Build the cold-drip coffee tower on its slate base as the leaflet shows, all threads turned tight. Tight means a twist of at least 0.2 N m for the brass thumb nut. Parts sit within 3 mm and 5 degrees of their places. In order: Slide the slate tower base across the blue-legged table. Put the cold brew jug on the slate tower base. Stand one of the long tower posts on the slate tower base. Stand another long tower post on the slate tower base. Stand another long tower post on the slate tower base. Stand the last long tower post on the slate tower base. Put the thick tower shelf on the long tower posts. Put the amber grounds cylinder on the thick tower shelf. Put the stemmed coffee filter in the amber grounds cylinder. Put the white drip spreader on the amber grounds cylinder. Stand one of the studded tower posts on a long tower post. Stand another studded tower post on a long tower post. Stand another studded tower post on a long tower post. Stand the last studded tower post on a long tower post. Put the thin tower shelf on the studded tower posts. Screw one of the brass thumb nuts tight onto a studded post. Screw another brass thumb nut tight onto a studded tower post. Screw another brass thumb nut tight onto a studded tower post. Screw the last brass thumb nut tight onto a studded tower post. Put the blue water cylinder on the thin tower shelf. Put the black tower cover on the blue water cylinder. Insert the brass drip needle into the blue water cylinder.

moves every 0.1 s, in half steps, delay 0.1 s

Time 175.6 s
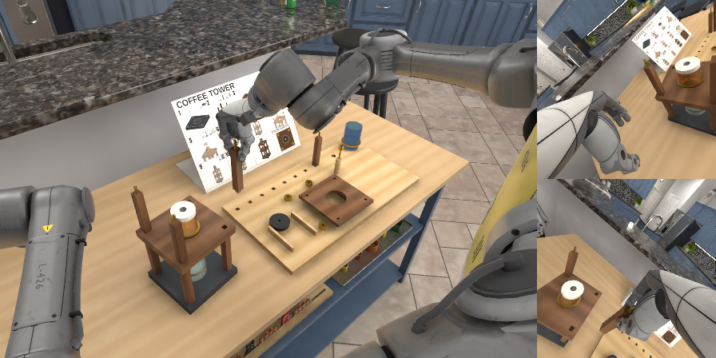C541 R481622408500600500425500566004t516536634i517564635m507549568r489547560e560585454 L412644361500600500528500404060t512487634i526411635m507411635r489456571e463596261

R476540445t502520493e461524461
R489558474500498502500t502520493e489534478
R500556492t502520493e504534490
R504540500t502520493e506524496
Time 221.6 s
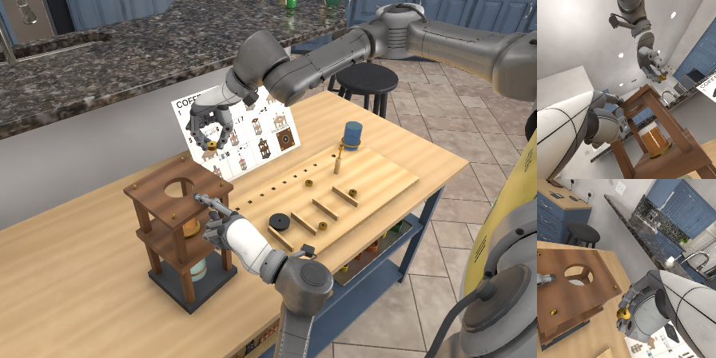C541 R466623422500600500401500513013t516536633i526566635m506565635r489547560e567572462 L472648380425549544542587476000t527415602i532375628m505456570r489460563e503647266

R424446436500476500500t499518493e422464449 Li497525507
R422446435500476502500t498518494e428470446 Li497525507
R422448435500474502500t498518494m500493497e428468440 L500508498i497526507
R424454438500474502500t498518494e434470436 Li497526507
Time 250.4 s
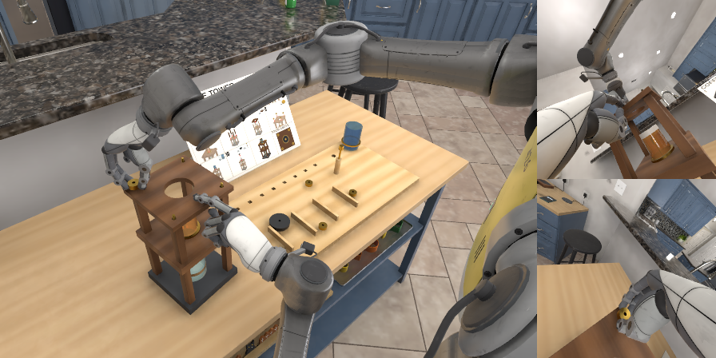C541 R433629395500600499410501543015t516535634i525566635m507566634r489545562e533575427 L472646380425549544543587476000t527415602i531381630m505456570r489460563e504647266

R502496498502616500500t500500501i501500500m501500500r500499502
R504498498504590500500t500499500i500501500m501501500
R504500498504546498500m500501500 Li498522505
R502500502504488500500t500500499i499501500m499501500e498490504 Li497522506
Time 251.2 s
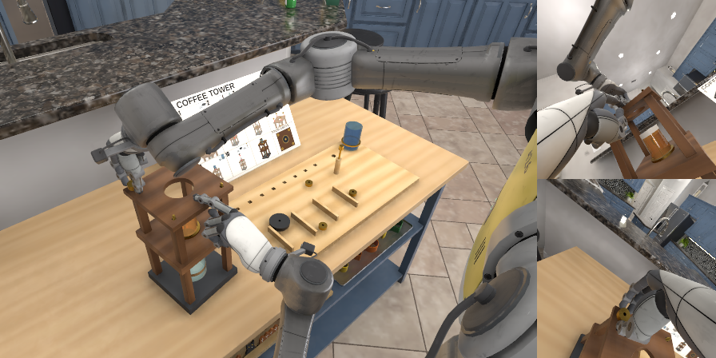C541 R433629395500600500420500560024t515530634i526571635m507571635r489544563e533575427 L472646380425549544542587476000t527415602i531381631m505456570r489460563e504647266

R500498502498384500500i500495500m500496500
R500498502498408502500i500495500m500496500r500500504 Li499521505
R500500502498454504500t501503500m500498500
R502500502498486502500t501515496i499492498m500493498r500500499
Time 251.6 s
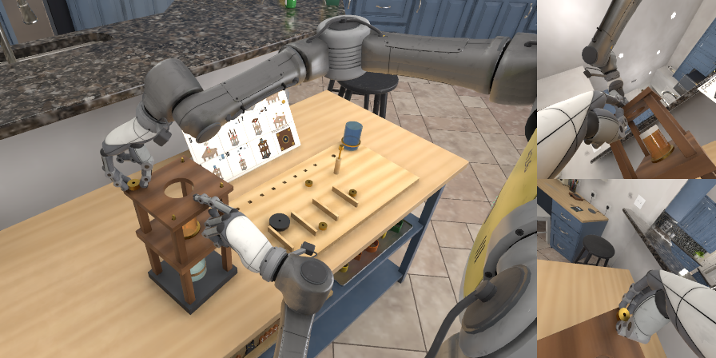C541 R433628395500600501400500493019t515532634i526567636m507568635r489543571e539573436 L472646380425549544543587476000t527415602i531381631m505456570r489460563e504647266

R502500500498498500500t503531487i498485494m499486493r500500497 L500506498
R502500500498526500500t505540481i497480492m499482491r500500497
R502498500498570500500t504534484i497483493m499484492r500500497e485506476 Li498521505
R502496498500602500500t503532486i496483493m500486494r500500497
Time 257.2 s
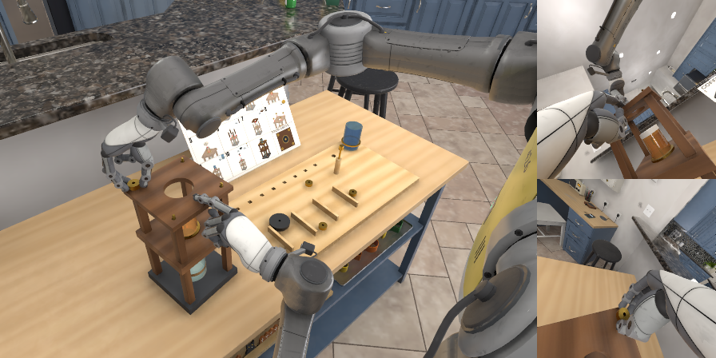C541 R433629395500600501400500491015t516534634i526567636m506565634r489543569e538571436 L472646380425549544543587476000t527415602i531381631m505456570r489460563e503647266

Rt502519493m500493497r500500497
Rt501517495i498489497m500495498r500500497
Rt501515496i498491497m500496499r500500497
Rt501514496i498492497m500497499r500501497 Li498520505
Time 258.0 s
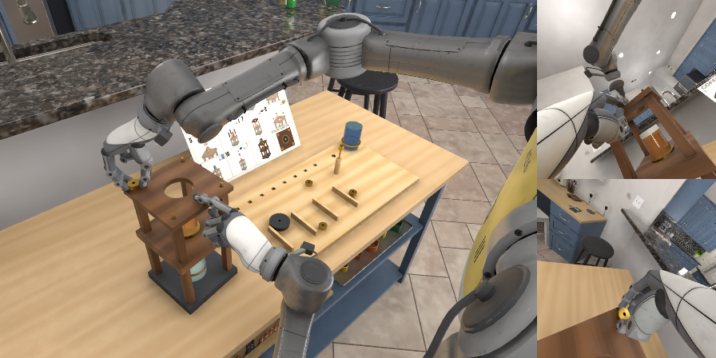C541 R433629395500600500403500523016t516534634i526567636m507565635r489545562e536574431 L472646380425549544543587476000t527415602i531381631m505456570r489460563e503647266

R504498496502616500500t500504499i499497499m500499500r500501500e447508402
R504500496502616500500t500501500i499500500r500499501
R504500498504592500500t500500499i500501500m500501500
R502500498504546498500t500499500i500501500
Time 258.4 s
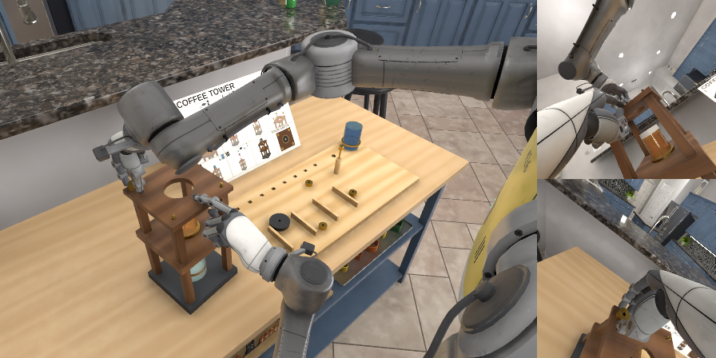C541 R434629394499600498450501587017t516532634i526567636m507565635r489545562e527576412 L472646380425549544543587476000t527415602i531381631m505456570r489460563e503647266

R502500500502488498500i500501500m500501500
R504498504502432500500t500499500i500502500m500501500e524492571
R506498506500398500500t499496500i500505500m500505500
R506496506500386500500i500505500m500507500r500499504e549486602
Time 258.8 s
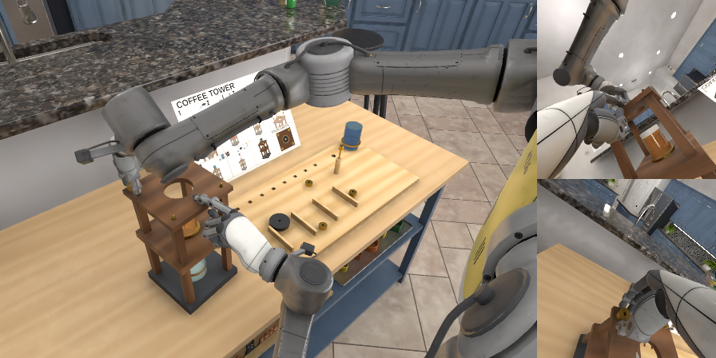C541 R433629394500600500434500575021t515531634i526569636m507568635r489545562e531575422 L472646380425549544543587476000t527415602i531381631m505456570r489460563e503647266

R502496504498384500500t501505500i500495500m500498500r500499509
R500496502498384500500t501514497i499492498m500493498r500499507
R500498500498410502500t500502500i500499500m500500501r500500505 Li499520505
R500500502496454504500t500499500i500501500m500501501
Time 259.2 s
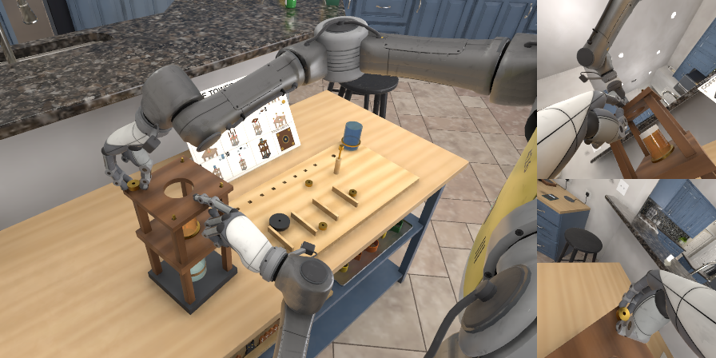C541 R433629395501600502400501503017t516534634i526568635m507567634r489543570e538572435 L472646380425549544543587476000t527415602i531381631m505456570r489460563e503647266

Rt501510497i499494498m500497499r500501500
Rt503527490i498485495m499487494r500500497 Li498521505
R502498498500526500500t505540481i497479492m499481491e492498490
R502496500500570498500t504534485i497481493m499487494r500500497
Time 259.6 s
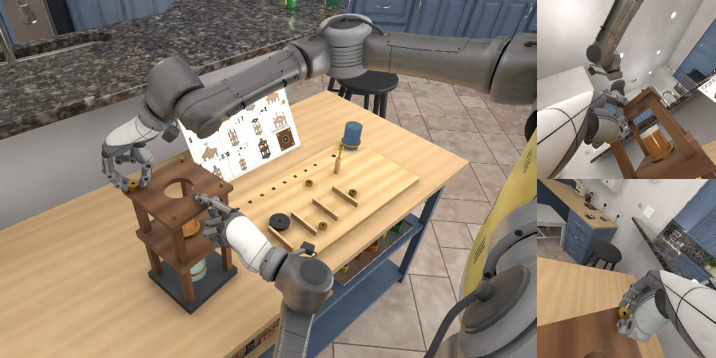C541 R433629395500600500400500493014t516536633i526568635m506564633r489544569e539572436 L472646380425549544543587476000t527415602i531381631m505456570r489460563e503647266

R502494498500602500500t504534485i496480493r500500497
R502496498500614500500t504534484r500500497e454510425
R502496496502616500500t501518494i498490497m500494498r500500499
R504498496504616500500t500500499i501500500m501500500r500500502
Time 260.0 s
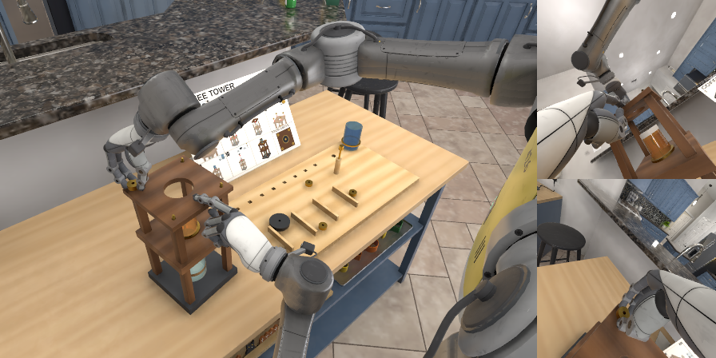C541 R434629395500600498420501561013t516536634i525568635m506564633r489544566e531574422 L472646380425549544543587476000t527415602i531381631m505456570r489460563e503647266

R504498496504590500500m501501500
R502500498504546500500t500500499i501501500
R502500502502490500500i500501500m500501500e500494504
R504498506502434500500t500501500i500502500
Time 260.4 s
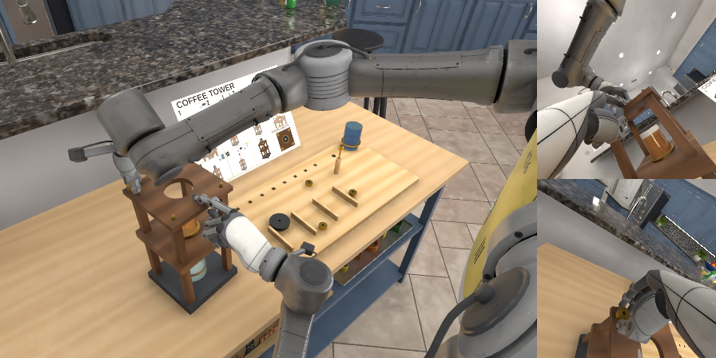C541 R433629394500600500459500591017t516534633i527569635m507566634r489544568e526575412 L471646380425549544543587476000t527415602i531381631m505456570r489460563e503647266

R504496506500398500500t499496500i500505500m500505500
R504496504500386498500t499494501m500507501r500500502e549492598
R502496502498384500500t500498501i499495500m500503502r500500504
R500496502498384500500t500499501i499495500m500502501r500500503e540482565
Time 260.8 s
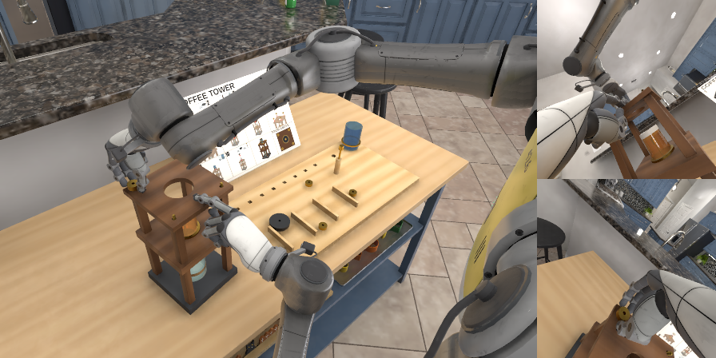C541 R434629395501600501409500542027t515529634i527574635m507572634r489544569e535573431 L472646380425549544543587476000t527415602i531381631m505456570r489460563e503647266

R500496502498408502500i499494500m500501500
R500500502496454502500t501510498i499496499m500495499
Rt503528491i498488496m499487496r500500497
Rt505541481i497481492m499480491
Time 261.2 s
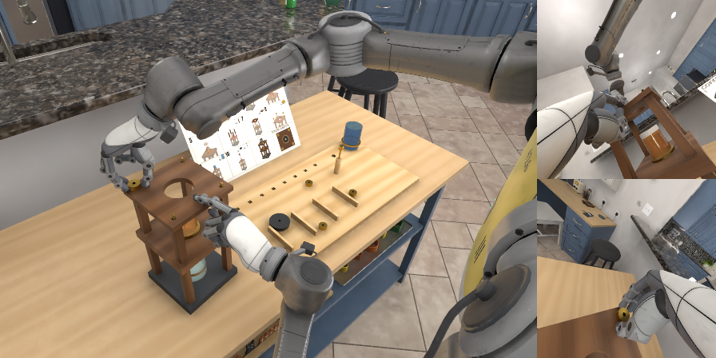C541 R433629395501600500400501492019t516533634i525567635m507569635r489544571e539571436 L472646380425549544543587476000t527415602i531381631m505456570r489460563e503647266

R502498500500524502500t504535484m499486493r500500497
R502496500500568500500t504537482i497478491m500485493r500500497
R502496498500602500500t504536483m500486494r500500497e468508449 Li499521506
R502496498502616500500t503532485i496480492m500488495r500500497
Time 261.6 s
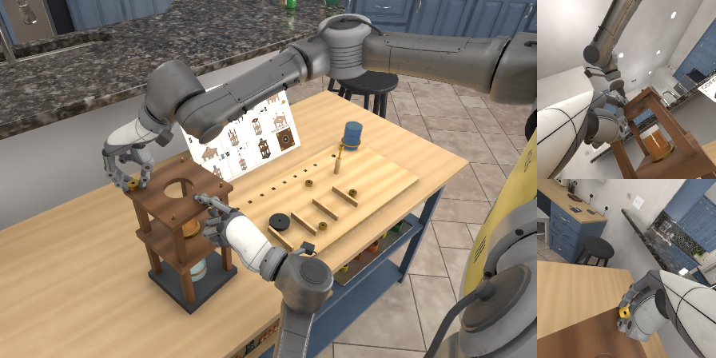C541 R434629395501600499403501523012t516537633i528566635m507564633r489544567e536573431 L472646380425549544543587476000t527415602i531381631m505456570r489460563e503647266

R502496496502616500500t501517494i497490497m499494498r500500499
R502496496502616500500t500500499i499501500m499500500r500500502 Li499520505
R502498498504592500500t500499500i499501500m500501500e457504393
R502500498504548498500i499501500
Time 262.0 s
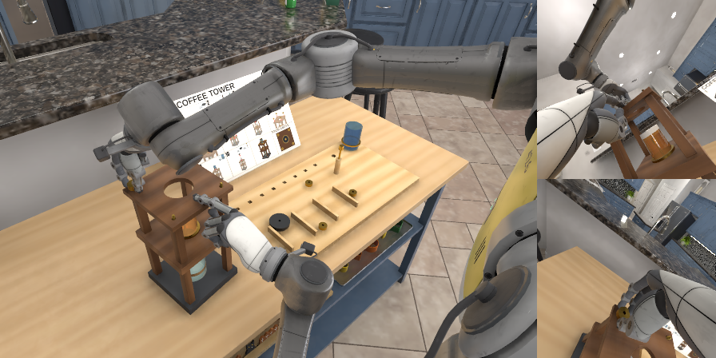C541 R434629394500600498450501587015t516534633i528568635m506565634r489544566e526575412 L472646380425549544543587476000t527415602i532381632m505456570r489460563e503647266

R502500502502488500500i499501500m500501500
R504498504502432500500t500500499i500501500
R506496506500398500500t499496500i500505500m500505500e541488601 Li497520504
R504496504500386500500t499494500m500508500r500500502 Li497519504
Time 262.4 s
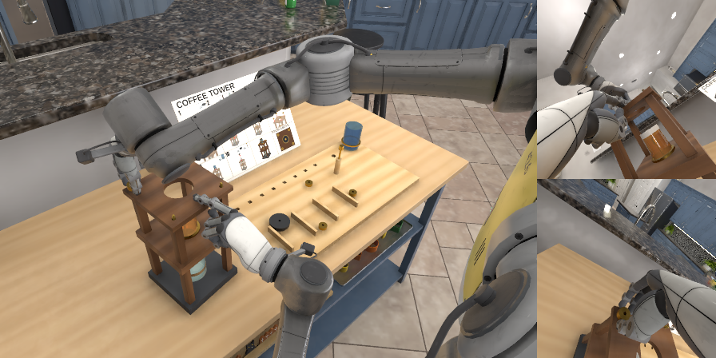C541 R434629394500600500434500575019t516533633i527569635m506567634r489544567e531574422 L472646380425549544543587476000t527415602i532381632m505456570r489460563e503647266

R502496502498384500500t499497501i499498500m501503501r500500504
R500498502498384500500t501517496i498489498m500492499r500500502e540490563
R498496502498410502500t500501501i499499500m501501501r500500502
R500498502498454504500i500501500m500501501
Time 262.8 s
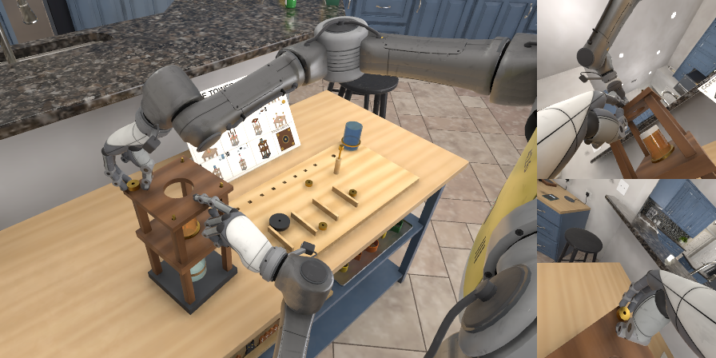C541 R433629395501600501400501503017t516534633i526567635m506568634r489544570e538571435 L472646380425549544543587476000t527415602i531381631m505456570r489460563e503647266

R502500502t501513496i499493498m500495498r500500499
Rt504532487i497483494m499484494r500500497
R502498500498526500500t504537483i497481493m499483492r500500497
R502496500498570500500t503529488i497484494m500490496r500500497e481506473 Li499519505
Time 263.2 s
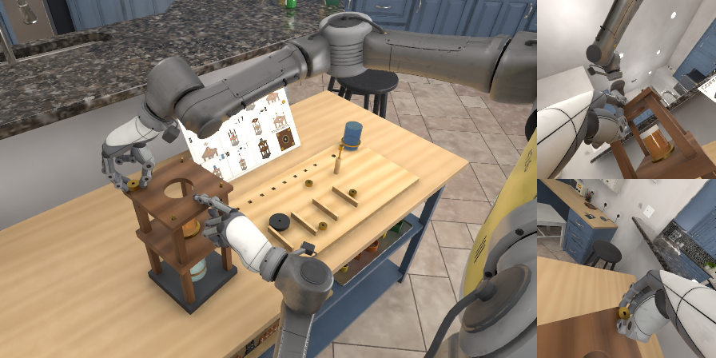C541 R433629395500600501400500493014t516536633i526568635m506564633r489544569e539572436 L472646380425549544543587476000t527415602i531381631m505456570r489460563e503647266

R502496498500602500500t503530487i497481493m500492497r500500497
R502496496502614500500t503531486i496478492r500500497
R502496496502616500500t501517494i498489497m500497499r500500499e447506402
R502498496502616500500t500501500i500501500m500500499r500500502
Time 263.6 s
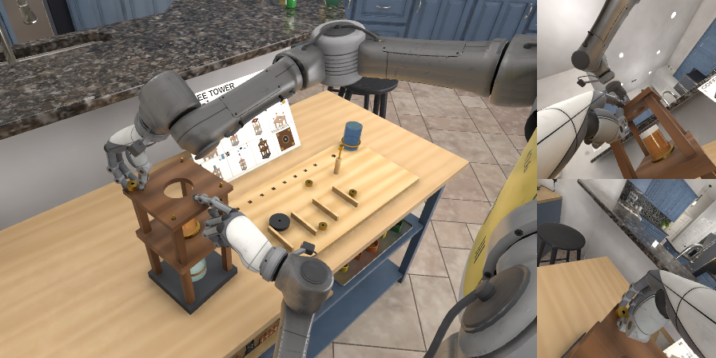C541 R434629395500600499420501560012t516537633i526568635m506561632r489544565e531574423 L472646380425549544543587476000t527415602i531381631m505456570r489460563e503647266

R502498496504592500500t500500499m500501500 Li499520505
R500500498504548498500t500500499i500501500
R500500502502488498500i500501500m500501500
R502498504500432500500t500501500m500502500e528494573
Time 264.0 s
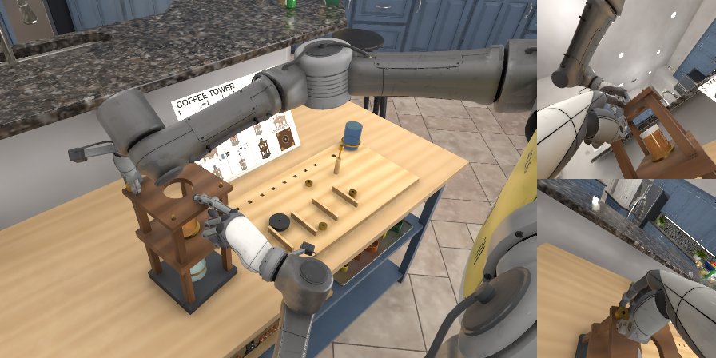C541 R433629394500600500455501589017t516533633i526570635m506563632r489544567e526575411 L471646380425549544543587476000t527415602i532381631m505456570r489460563e503647266

R504496506500398502500t500499500i500504500m500505500
R504496506500386500500i500503500e549488600
R502496502500384500500t499497501i499496500m501506503r500500504 Li498520505
R500496502498384500500i499495500m501506503e538484563
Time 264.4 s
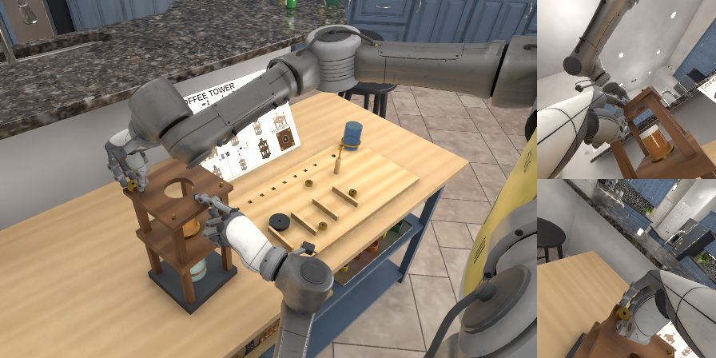C541 R434629395501600501409501542021t516532633i526573635m506567632r489544568e535573431 L472646380425549544543587476000t527415602i531381631m505456570r489460563e503647266

R500496502498408502500i499495500
R502498502496454504500t501509498i499497499m500497499
R504500500t503527491i498489496m499487495r500500497
R504500500498498500500t505540481i497481492m499480491
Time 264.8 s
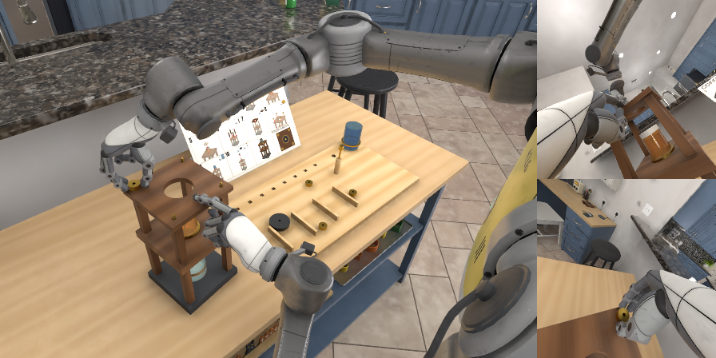C541 R433629395500600500400500491016t516535633i525568635m507567633r489544571e539571436 L472646380425549544543587476000t527415602i531381631m505456570r489460563e503647266

R502500500t505540480i497476490m499483492r500500497
Rt504538480i497474489r500500497
Rt503532485i497478491m500489495r500500497
Rt501524491i494484495m501498500r500500497
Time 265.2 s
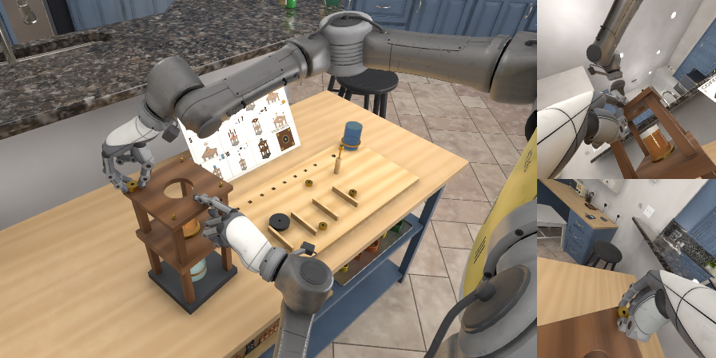C541 R433629395500600500400500491008t517539632i531568635m506559630r489544566e539571436 L472646380425549544543587476000t527415602i531381631m505456570r489460563e503647266

Rt501519493i493486495m501503502r500501497 Li498521505
Rt501517493i495486495r500501497
R502500500500518500500t500513496i496487496m500505503r500501497
R500500498500560500500t500510497i497488497m500505503
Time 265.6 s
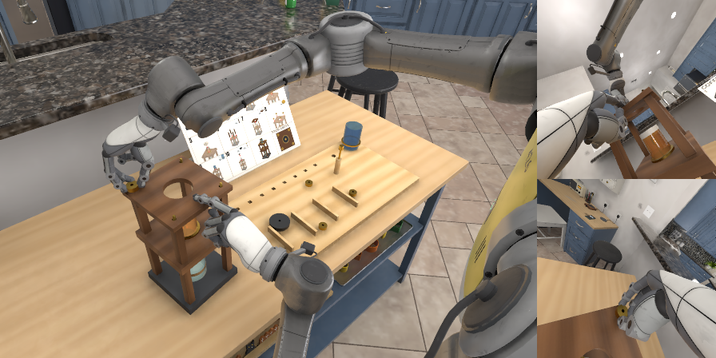C541 R434629395500600500400500492010t517539632i527570636m506560631r489545563e539572436 L472646380425549544543587476000t527415602i531381631m505456570r489460563e503647266

R500498496500598498500t500510496i497486495r500501498e468510449 Li499521505
R498498494502614500500t500511496i497486495m501501500
R498498494502616500500t500507498i498492498e449508404
R500496494502616500500t500503500i500500501m500499500r500499501
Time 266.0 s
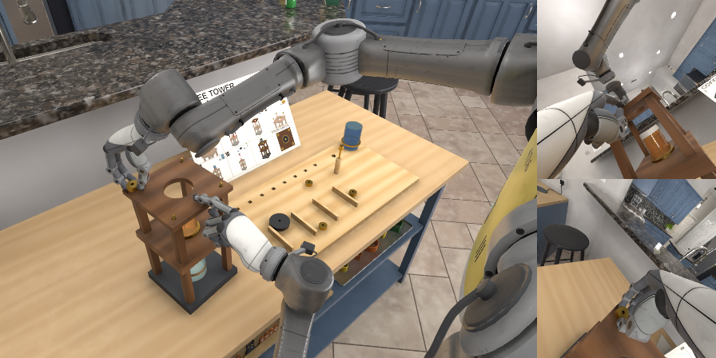C541 R433629394500600499418501557014t516535633i526568635m507565634r489546560e531574423 L472646380425549544543587476000t527415602i531381631m505456570r489460563e503647266

R502498496504598500500t500502500i501502501
R502500498504556498500t500502499i501503500m499500500
R502500502502502500500i500503500m500501499e492494490
R502498504502444500500t500501499e522490561
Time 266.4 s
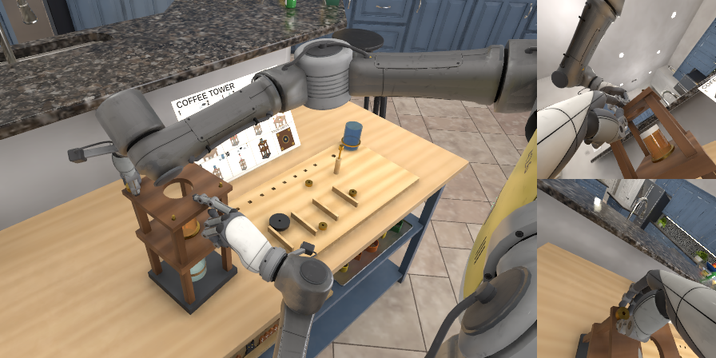C541 R433629394500600499460501591018t516533634i526570636m506565634r489545561e526575410 L471646380425549544543587476000t527415602i532381631m505456570r489460563e503647266

R504496506502404500500t500498500i500504500m500504500
R504496506500386500500t499495500m500507501r500499504e547492602
R502496504498384500500t500497501i500495500m501504502r500499510
R500496502498384500500m501503502
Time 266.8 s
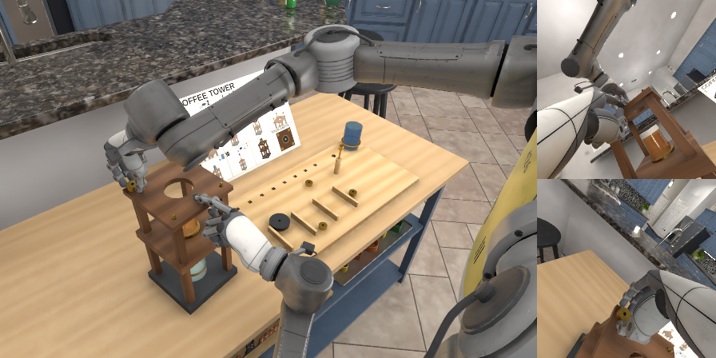C541 R433629394501600501407501536026t515530634i526573636m507572635r489543566e534573429 L472646380425549544543587476000t527415602i531381631m505456570r489460563e503647266

R500496502498402502500t500499501i499493500e529488545
R502500502496444502500t501509498i499494498m500496499r500500501
R502500502t501511498i499496498m499494498r500500498
Rt501511497i499497498r500500497
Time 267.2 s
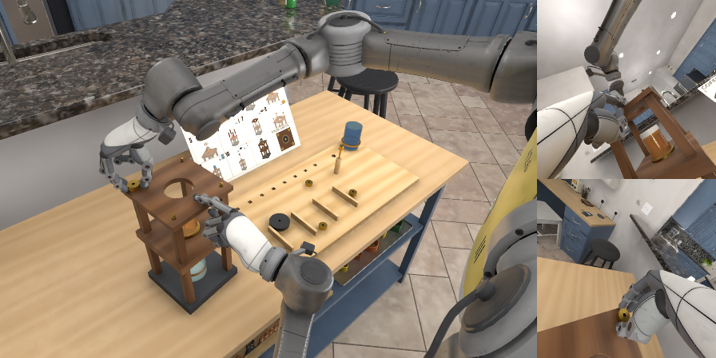C541 R433629394501600500400501491018t516533634i526567635m507569635r489544571e538571435 L472646380425549544543587476000t527415602i531381631m505456570r489460563e503647266

R502498500500518502500t500508498i499495499m500497499
R502496500500560500500t500509497i499494498m500497499r500501498
R502496498500598500500t500510497i499493498m500497499r500501498e468508451
R502496498500614500500t500512497i499492498m500496499
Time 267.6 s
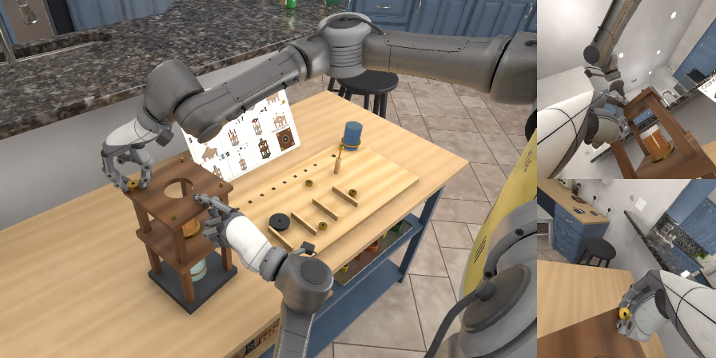C541 R433629395501600499402501519016t516534633i526567635m507567634r489544568e536572431 L472646380425549544543587476000t527415602i531381631m505456570r489460563e503647266

R502496496502616502500t500507498i499495499m500498499
R502498496502616500500t500501500i500499500m500500499r500500501e448508386
R504498498504598500500t500499500i500501500m500501500
R504500498504556498500i500501500
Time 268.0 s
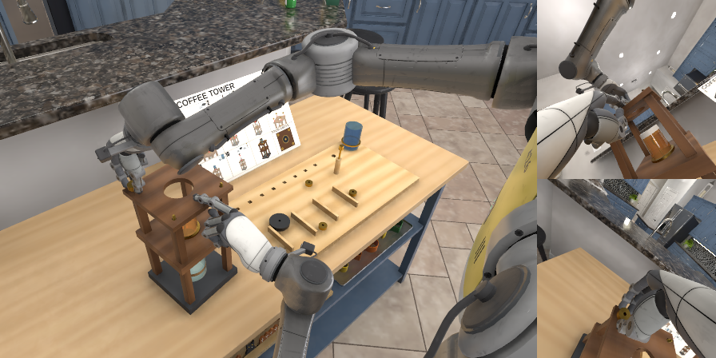C541 R433629394499600499454501589018t516533634i526567635m507568634r489545567e526574412 L472646380425549544543587476000t527415602i532381631m505456570r489460563e503647266

R502500500502502498500t500499500i500502500m500501501
R504498504502442500500t500499500m500501500
R506498506502402500500t500497500i500503500m500504500e541490601
R506496506500388500500 Li497521505
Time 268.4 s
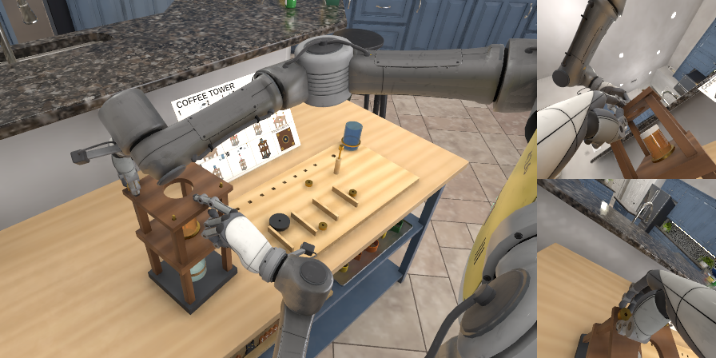C541 R433629394500600500437500578021t516532634i526569635m507569634r489545568e530574421 L472646380425549544543587476000t527415602i532381631m505456570r489460563e503647266

R502496504498384500500t500502501i500496500m500498501r500499504
R500496502498384500500t501504501m500497501e540490567
R498496502498402502500m500496501
R500498502496446502500t500503499i499498499m500499499
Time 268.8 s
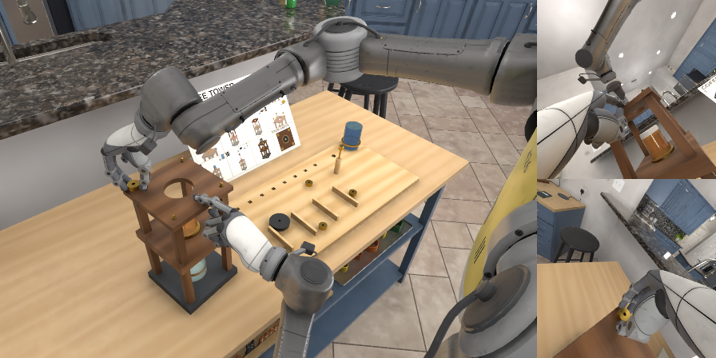C541 R433629394501600502400501506019t516533635i526567636m507569635r489544571e538571435 L472646380425549544543587476000t527415602i531381631m505456570r489460563e503647266

R502502502496482502500t501513496i498494498m500495498r500500498
R502500500t502522492i498491497m500492496r500500497
R500498500500516500500t502522492i498490496m500491496r500500497
R500498500500560500500t502522492i498489496m500491496r500500497e483504475
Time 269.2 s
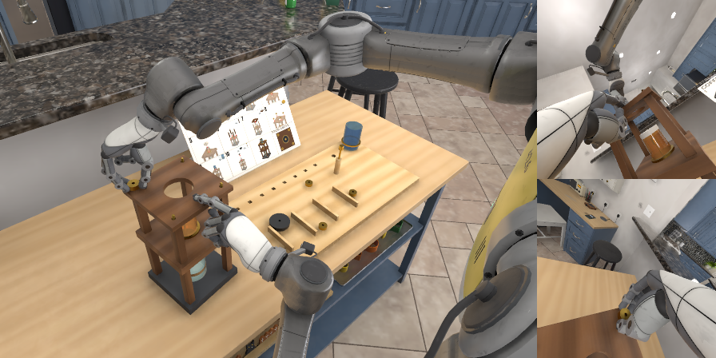C541 R433629394500600500400500492015t516535634i525565635m507568635r489544569e538571435 L472646380425549544543587476000t527415602i531381631m505456570r489460563e503647266

R502496498500598500500t502522492m499490496r500500497 Li498521505
R502496498500614502500t502523491r500500497
R502496498502616500500t501514496i499493498m500494498r500500499e453510408
R502498498502616500500t500502500i500499500m501499500r500500501
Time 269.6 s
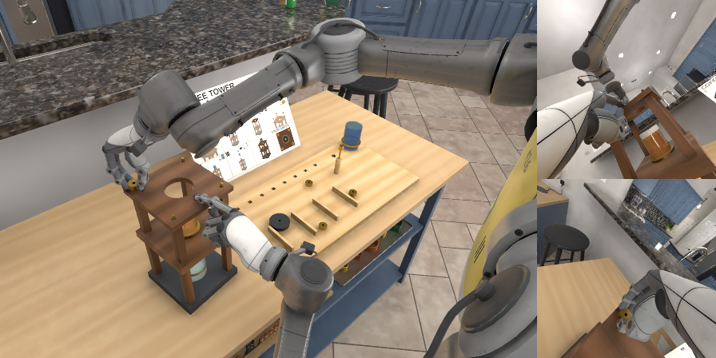C541 R433629394500600499418501557014t516536634i525565635m506568634r489544566e531574423 L472646380425549544543587476000t527415602i531381631m505456570r489460563e503647266

R504498496504600500500t500499500i500500499m501500500r500500502e452502384 L500506500
R504500496504556498500i500501500m500501500
R502500500502502498500t500500499 L502508500i498520505
R504498504502444500500t500499499i500501500m500501499
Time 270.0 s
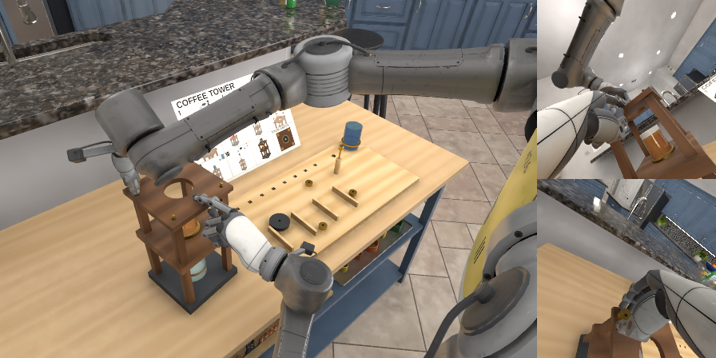C541 R433629394500600499459501591018t516533634i525567635m507570635r489544567e526574410 L471646380425549544543587476000t527415602i531382631m505456570r489460563e503647266

R506498506500404502500t499496500i500504500m500504499
R506496506500386500500t499496500e551490606
R502496504498384500500t500498501i500498501m500498501r500500504
R500496500498384500500i500497500m500497501e540482567
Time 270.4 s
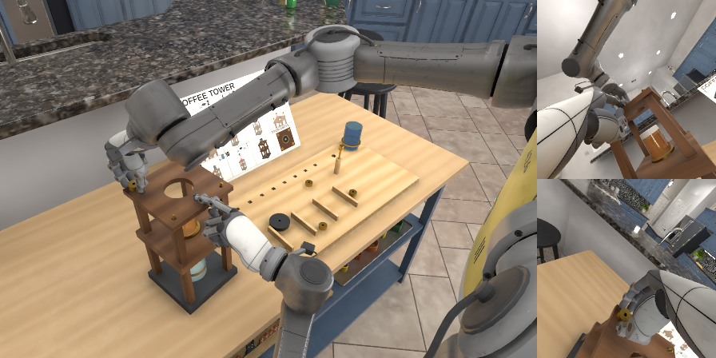C541 R433629394501600501407501536025t515529634i525570635m507572634r489544568e535572430 L472646380425549544543587476000t527415602i530382631m505456570r489460563e503647266

R498496500498402502500i500496500m500497501
R500498502498444502500m500496500
R502500502496482502500t501515496i499493498m499494498r500500499 Li499520505
R502500498t504533488i498485495m499486494r500500497
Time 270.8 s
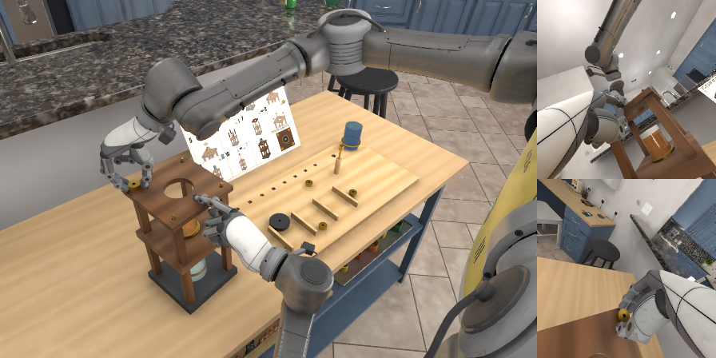C541 R433629395500600501400500491021t515530634i525566635m507568635r489544571e538570436 L472646380425549544543587476000t527415602i531382631m505456570r489460563e503647266

R502498498498518500500t505542480i497479491m499483491
R502496500500560500500t504535485i497481492m499488494r500500497
R502496498500598500500t502527489i496483494m499491496r500500497 Li499519505
R502496496500614500500t502524491i496486495m499492497r500500497e454508427
